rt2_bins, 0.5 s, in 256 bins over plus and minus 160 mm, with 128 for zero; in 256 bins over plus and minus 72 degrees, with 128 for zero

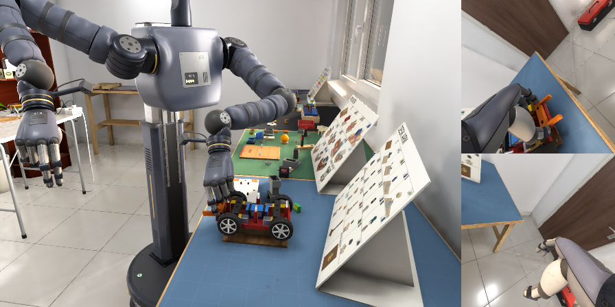R 279 -521 953, 0 0 -100, 94 -34 0, 76, tips 15 1 125, 24 92 125, 6 92 126, -10 40 66, -21 39 60. L 460 -204 820, 16 13 -98, -58 81 1, 33, tips 16 -14 124, 16 -78 125, 6 -45 63, -10 -43 56, -22 -42 51. Base. Camera 996 -687 1216, -68 66 -33, 70 72 0

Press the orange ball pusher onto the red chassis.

0 128 128 128 128 128 128 54 128 128 128 128 128 128 128 128 128 128 128 128 128 128 128 128 128 125 128 129 128 208 128 128 128 128 128 128 128 128 128 128 128 128 128 128 128 128 128 128
